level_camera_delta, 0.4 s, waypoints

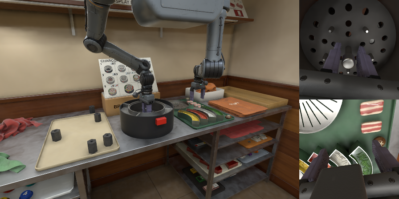R 355 346 1118, 0 100 0, 90 0 44, 94. L -23 364 881, -2 100 0, -56 -1 83, 34. Base. Camera 448, 0 30 95, 100 1 0

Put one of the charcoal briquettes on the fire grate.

R500500500 L495440495500501500500 B500500500
